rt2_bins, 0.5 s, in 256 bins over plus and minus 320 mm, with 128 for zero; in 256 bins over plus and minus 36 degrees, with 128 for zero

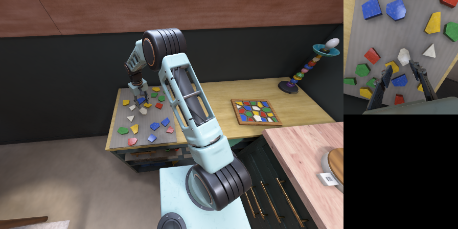R 562 272 902, 1 2 -100, -59 81 1, 58. Base. Head -6 54. Camera -8 128 1540, 58 -6 -81, -10 -100 0

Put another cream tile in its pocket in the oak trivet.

0 134 157 126 125 129 120 148 128 128 128 128 128
